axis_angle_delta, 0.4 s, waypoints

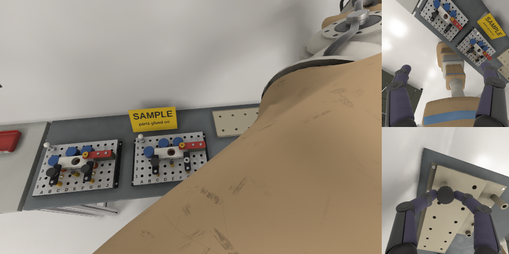R 51 -709 75, 0 0 -100, -88 47 0, 26, tips 0 -22 146, 0 21 146. L 402 76 527, 0 0 -100, 0 -100 0, 126, tips 0 75 146, 0 -74 147. Base. Head -49 60. Camera 57 -55 721, 33 -37 -87, -75 -66 0

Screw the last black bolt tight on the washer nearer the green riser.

right position: 0.1 0.0 2.3; gripper: 1.1; thumb: 0.0 1.2 -0.5; index: 0.0 -1.8 -0.6
left position: 0.0 0.0 0.0; rotation: -0.71 -0.70 0.09 0.1
